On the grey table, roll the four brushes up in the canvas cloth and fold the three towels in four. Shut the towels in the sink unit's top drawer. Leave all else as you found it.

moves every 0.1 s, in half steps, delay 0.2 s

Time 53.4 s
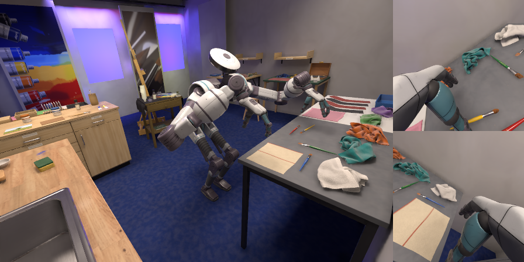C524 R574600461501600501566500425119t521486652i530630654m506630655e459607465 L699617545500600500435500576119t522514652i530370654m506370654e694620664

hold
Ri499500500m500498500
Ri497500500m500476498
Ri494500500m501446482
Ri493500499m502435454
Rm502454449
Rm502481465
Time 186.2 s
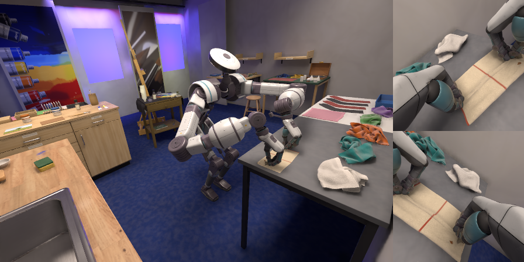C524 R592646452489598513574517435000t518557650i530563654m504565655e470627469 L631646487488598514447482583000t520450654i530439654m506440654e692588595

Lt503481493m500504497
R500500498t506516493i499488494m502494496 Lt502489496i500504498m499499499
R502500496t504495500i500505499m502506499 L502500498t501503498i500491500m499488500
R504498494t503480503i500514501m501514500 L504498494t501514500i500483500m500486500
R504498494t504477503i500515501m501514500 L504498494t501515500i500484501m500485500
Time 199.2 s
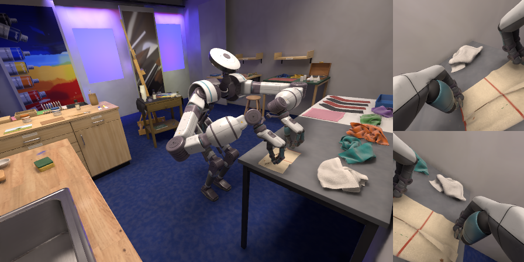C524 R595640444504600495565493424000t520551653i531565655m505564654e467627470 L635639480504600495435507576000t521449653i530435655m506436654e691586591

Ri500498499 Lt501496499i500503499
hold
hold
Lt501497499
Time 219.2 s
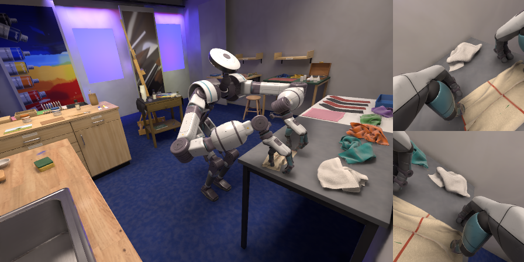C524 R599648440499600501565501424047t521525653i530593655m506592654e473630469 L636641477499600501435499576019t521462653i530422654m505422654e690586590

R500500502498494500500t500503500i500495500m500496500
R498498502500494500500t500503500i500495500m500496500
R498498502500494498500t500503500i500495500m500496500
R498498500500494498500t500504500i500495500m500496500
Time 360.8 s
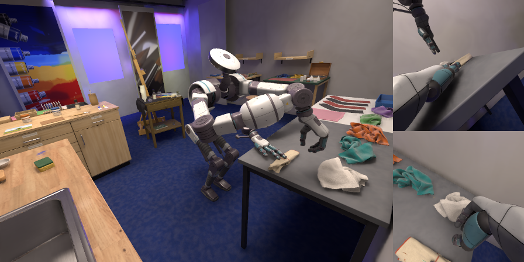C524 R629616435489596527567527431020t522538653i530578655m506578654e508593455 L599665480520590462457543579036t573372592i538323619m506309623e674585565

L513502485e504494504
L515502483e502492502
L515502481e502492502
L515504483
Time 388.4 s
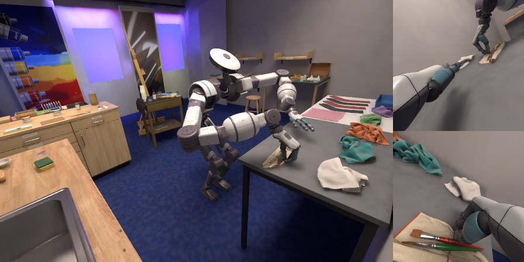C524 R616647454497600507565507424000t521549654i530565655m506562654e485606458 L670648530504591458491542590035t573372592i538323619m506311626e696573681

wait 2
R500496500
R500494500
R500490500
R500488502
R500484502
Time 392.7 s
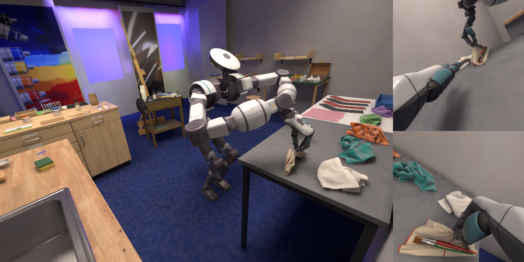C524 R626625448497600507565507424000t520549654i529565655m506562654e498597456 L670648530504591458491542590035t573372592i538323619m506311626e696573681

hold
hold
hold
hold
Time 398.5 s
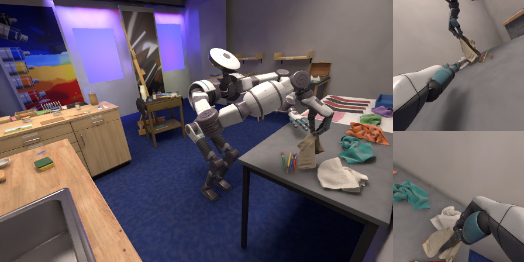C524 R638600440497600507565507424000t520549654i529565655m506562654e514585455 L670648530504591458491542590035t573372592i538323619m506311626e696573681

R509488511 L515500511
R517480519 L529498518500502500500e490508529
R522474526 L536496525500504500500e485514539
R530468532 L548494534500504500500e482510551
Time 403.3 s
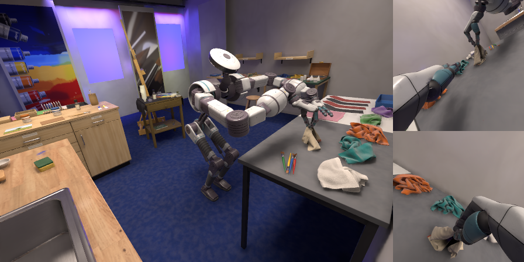C524 R669622504515598485563479425000t520548654i529565655m506562654e550594465 L729643571497591458507542590035t573372592i538323619m506311626e681581712

R474534532492500493500
R474534532492500493500e496518502
R474534530492500495500e498516502
R476534530494500496500e498520502
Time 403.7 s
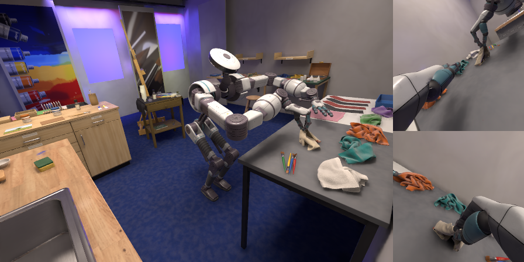C524 R663629510520596480562472427000t520548654i529565655m506561654e548599465 L729643571497591458507542590035t573372592i538323619m506311626e681581712

R476536530494500496500e500522504
R474534530494500496500e500520504
R474532532492500493500e504520506
R474532532492500493500e505524508
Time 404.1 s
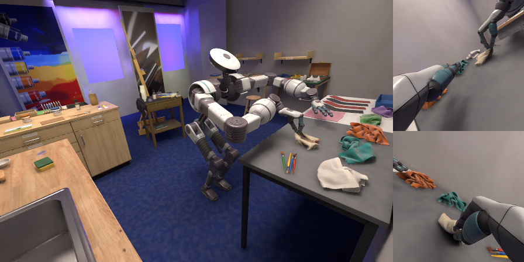C524 R658636516523594476561466428000t520548654i529565655m506561654e548603466 L729643571497591458507542590035t573372592i538323619m506311626e681581712

R474528530492500495500e506520506
R476524526494502496500e508516507
R482518521
R489512515498500498500
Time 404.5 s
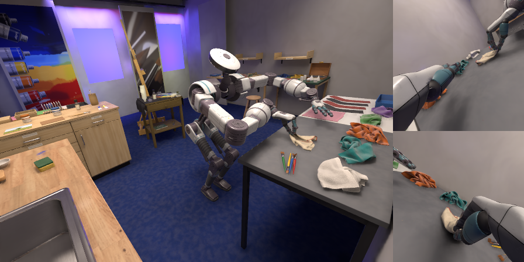C524 R653641522527592470559460430000t520548654i529564655m506561654e549607467 L729643571497591458507542590035t573372592i538323619m506311626e681582712

R493506508
R496502504498500500500
hold
hold
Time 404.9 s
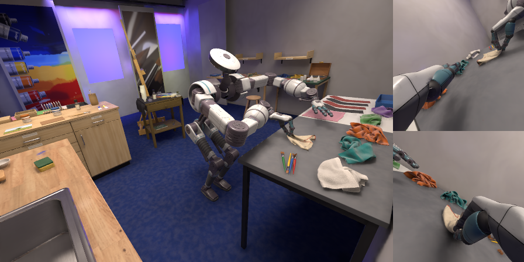C524 R651643524528591469558458430000t520548654i529564655m506561654e550608468 L729643571497591458507542590035t573372592i538323619m506311626e681582712

hold
Rt503516494i500488495m501499498
R500502498t502504498i501500499m500508500
Rt501491499i500512500m500514500
Rt501487500i500513499m500516501
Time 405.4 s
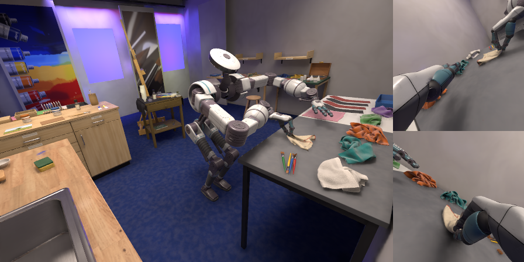C524 R651643524528591469558458431000t520549654i530565655m506562654e550608468 L729643571497591458507542590035t573372592i538323619m506311626e681582712

Rt501486500i500515499m500512501
Rt500493501i500508500
Rt500498500i500503500m500502500
hold
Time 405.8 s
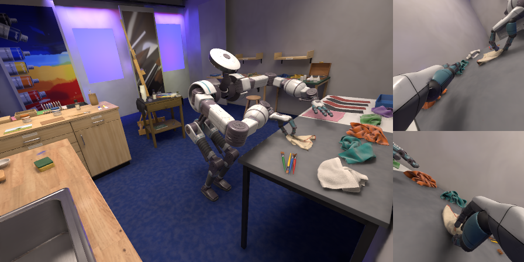C524 R651643524528591469558458431025t522535653i530581654m506580655e550608468 L729643571497591458507542590035t573372592i538323619m506311626e681582712

hold
hold
R502502500
hold
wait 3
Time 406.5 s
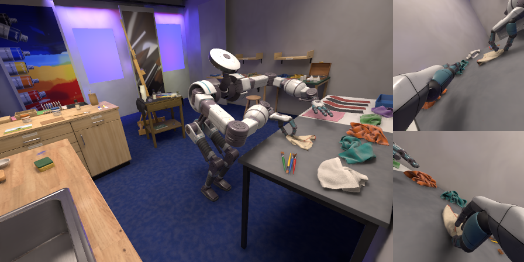C524 R652643524528591469558458431025t522535653i530581654m506581654e550609468 L729643571497591458507542590035t573372592i538323619m506311626e681582712

R498492502
R496480504
R494460504e504478496
R494446500502500500500e502468494
R497438480509500509500e487464487
R503440458517500515500e471466480
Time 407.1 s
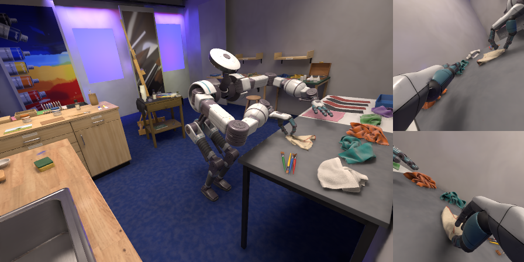C524 R651638524528591469558458431025t522535653i530581654m506581654e550605467 L729643571497591458507542590035t573372592i538323619m506311626e681582712

R507444436521500518500e460466477
R511452427521498518500e456470477
R516458419521498520500e461474481
R518466421523500520500e471478486
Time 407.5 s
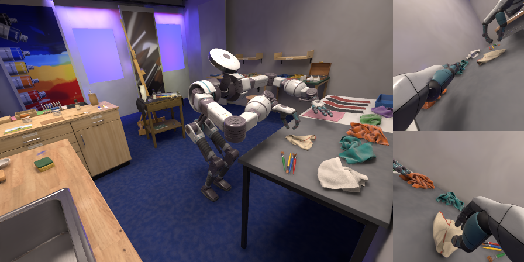C524 R651626516519596480562473426025t522535653i530581654m506581654e543598463 L729643571497591458507542590035t573372592i538323619m506311626e681581712

R519474429521500516500e479482490
R518480441517500513500
R515488457511500511500
R512492471508500507500
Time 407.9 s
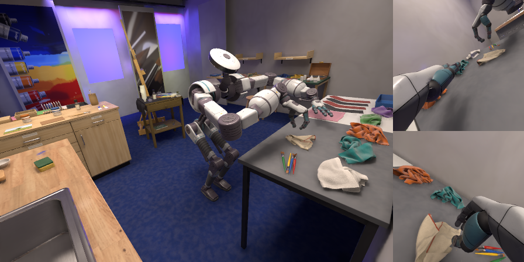C524 R654620501506600496565493424025t522535653i530581654m506581654e539594461 L729643571497591458507542590035t573372592i538323619m506311626e681582712

R507498484504500502500
hold
hold
hold
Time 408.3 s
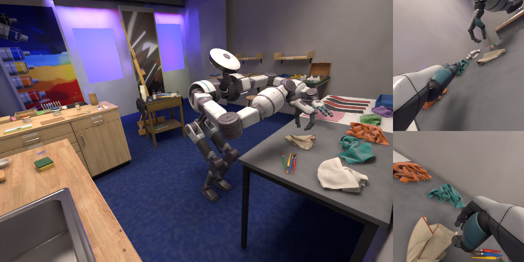C524 R656618496501600502565501424025t522535653i530581654m506581654e539593461 L729643571497591458507542590035t573372592i538323619m506311626e681582712

R502504500500500498500t500504500i500498500m500497500 L492496495504504500500
R504506498502500498500t500505500i500496500m500495500 L483490487508506499500
R506512496504500496500t500505500m500495500 L470482476514506499500
R508516495507500492500t500504500i500496500m500495500 L458478469518508497500
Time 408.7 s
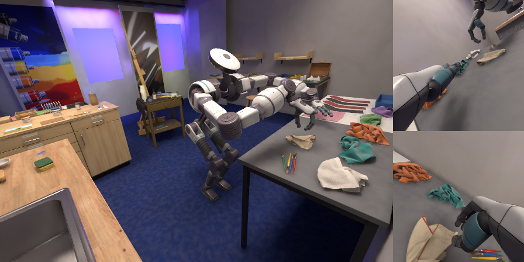C524 R656619496502600501565500424023t522536653i530580654m506580654e539594461 L729643571497591458507542591035t573372592i538323619m506311626e681581712

R511524493507500490500t500504500i500496500m500495500 L445474462522512496500
R513526491509500491500t500504500i500496500m500495500 L437472457526514496500
R513528491509500491500t500504500i500496500m500495500 L431476455528514496500
R513530491509500489500t500504500i500496500m500495500e480526499 L429482453529514494500e533462438
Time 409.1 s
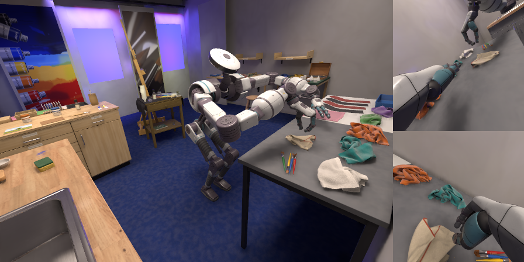C524 R658622495506600505565500424012t522542653i530575654m506573654e537598461 L720639565497595470514530594035t573372592i538323619m506311626e684579707

R511532491509500489500t499504500i500496500m500495500 L427490453529512494500
R509532491509500489500t499504500i500496500m500496500 L425492452529510494500
R507532492509500489500t500505500i500495500 L421500454529508494500e532476424
R505532492509500491500i500495500 L421502454527508494500e528470420
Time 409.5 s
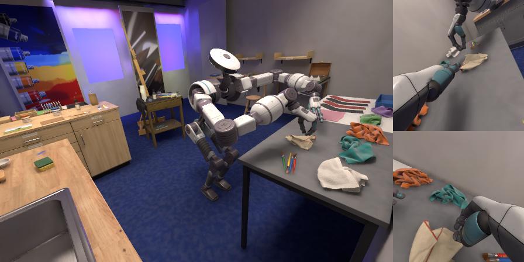C524 R661629493514598512565501424000t521548653i530570654m506566655e532605461 L704635555499600493525507597035t573372592i538323619m506311626e692570691

R505532490505500492500t500504499i500498499m500498499 L421504454525508494500
R507536492t501508497i500495498m500497499 L423502454523506494500
R506532494t500503499i500498499m500499500 L429502461521506493500
R504528498t500503499 L440502468518504495500e511466425
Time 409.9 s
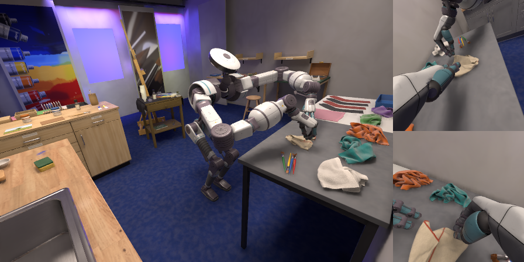C524 R662635492519597517565500424000t521551654i530566655m506564654e529610461 L690635548504599510529490595035t573372592i538323619m506311626e696565678

R502518498 L456502477512504497500e506474440
R500512498 L471502484508504497500e503478460
R500506500 L484502495e501492482
hold
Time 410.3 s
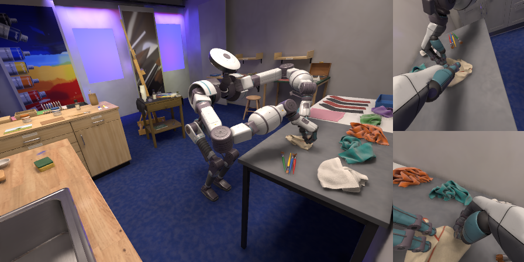C524 R663640491520597517565500424000t521552653i530567655m506563654e528613462 L677636541508597523531476592035t573372592i538323619m506311626e699558662

hold
L502500500
hold
R500502500 L500504498
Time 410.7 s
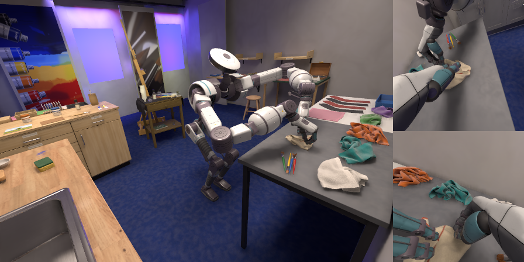C524 R663641491520597517565500424000t521552653i530567655m506563654e528613462 L675636540509597524532474591035t573372592i538323619m506311626e699557660

R500506500 L500508500
R500510500 L500516500
R500514500 L500524500
R500518500 L500528500
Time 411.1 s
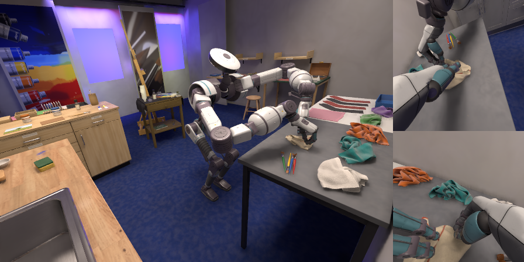C524 R663642491520597517565500424000t521552653i530567655m506563654e528614462 L675637540509597524532474591035t573372592i538323619m506311626e699558660

R500520500 L500530500
R500516500 L500524500
R500510500t501506498i499495498m500497499 L500518500
Rt501512496i499491497m500495498 L500510500
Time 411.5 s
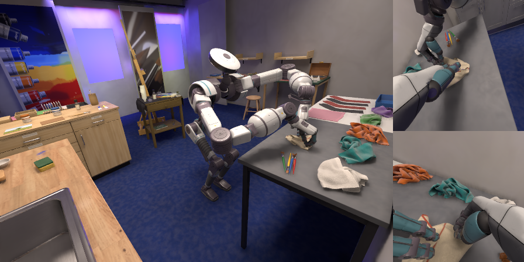C524 R663645491520597517565500424000t521552653i530567655m506563654e528616463 L675642540509597524532474591035t573372592i538323619m506311626e700560659

R500502500t502516494i499489496m500494497
hold
hold
Rm501496498
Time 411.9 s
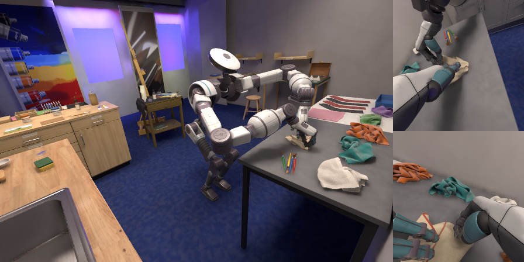C524 R663647491520597517565500424000t521553652i529566654m506561653e527617463 L675645540509597524532474591035t573372592i538323619m506311626e700561659

hold
R500502500 L500504500
Re500494498 L500506500
R500504500 Le498492496
hold
R500502500 L500500500
hold
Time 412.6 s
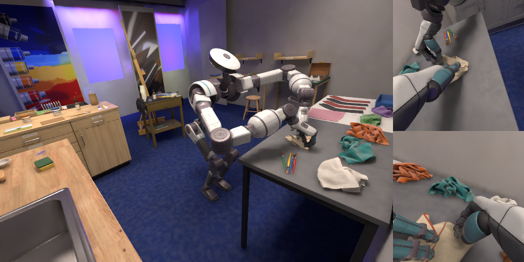C524 R664647491520597517565500424000t521553652i529566654m506561653e528617462 L675645540509597524532474591035t573372592i538323619m506311626e700560658

hold
L502502502
L504502506
L507500513
L509500519
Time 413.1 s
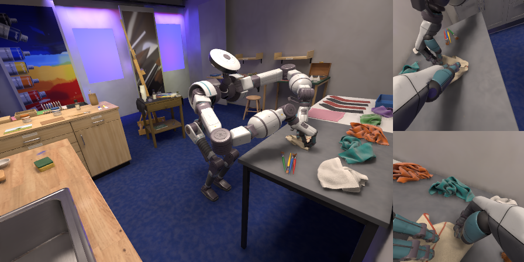C524 R664647491520597517565500424000t521553652i529566654m506561653e528616462 L676645540509597524532474591035t573372592i538323619m506311626e700560659

L512500523
L514500527
L516500529
L516502529
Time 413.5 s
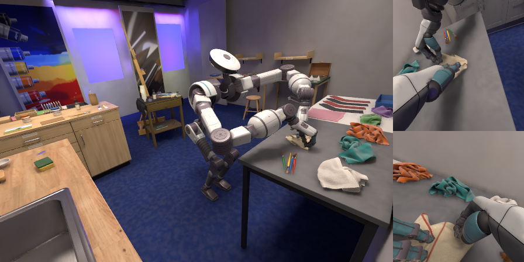C524 R664647491520597517565500424000t521553652i529566654m506561653e528616462 L677646544509597524532474591035t573372592i538323619m506311626e699562663

L514502527
L512502523
L509500517
L505500510
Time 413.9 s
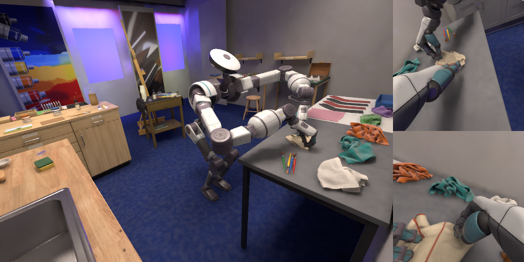C524 R664647491520597517565500424000t521553652i529566654m506561653e528616462 L680646550509597524532475591035t573372592i538323619m506311626e698564670

L504500506
hold
hold
hold
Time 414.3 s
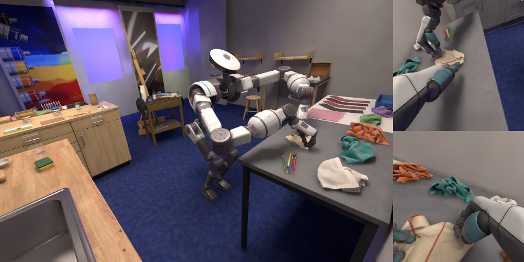C524 R664647491520597517565500424000t521553652i529566654m506561653e528616462 L682646553509597524532474591035t573372592i538323619m506311626e698565673

L502502502e500496502
L502504506e498494502
L505504514
L506506525
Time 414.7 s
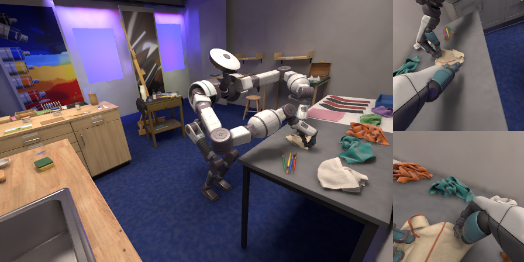C524 R664647491520597517565500424000t521553652i529566654m506561653e527616463 L682646553509597524532474591035t573372592i538323619m506311626e698565673

L510500531
L512502535
L512500535
L512500535
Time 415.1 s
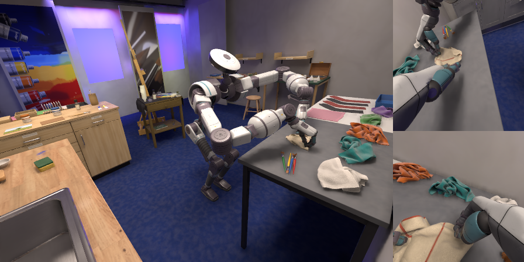C524 R664647491520597517565500424000t521553652i529566654m506560653e528616462 L684646559509597524532475591035t573372592i538323619m506310625e696567680

L512500535
L513502535e489520535
L513502535e490524533
L513502535e488518531
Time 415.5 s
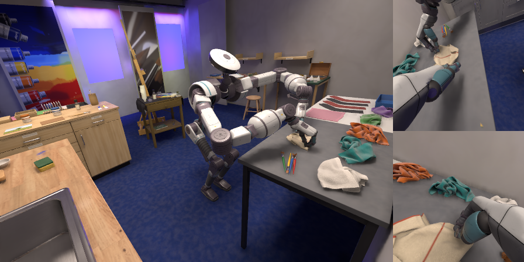C524 R663647491520597517565500424000t521553652i529566654m506560653e527616462 L686646566509597524532475591035t573372592i538323619m506310625e694570688

L512502531e488512527
L510500525e490508521
L507500519e491502513
L505500512
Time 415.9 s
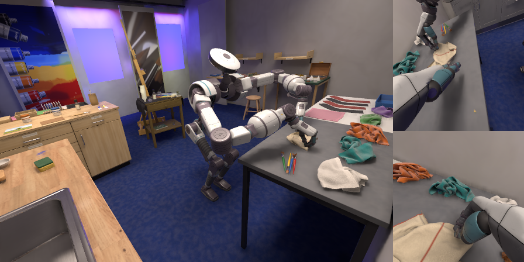C524 R663647491520597517565500424000t521553652i529566654m506560653e527616463 L689646573509597524532475591035t573372592i538323619m506310625e691573694

hold
hold
hold
L500498500
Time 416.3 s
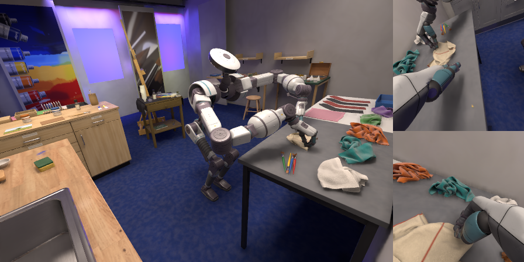C524 R664647491520597517565500424000t521553652i529566654m506560653e527616463 L689646574509597524532474591035t573372592i538323619m506310626e690573696

L500492500
L502482498
L502470494
L503460488
L506462472
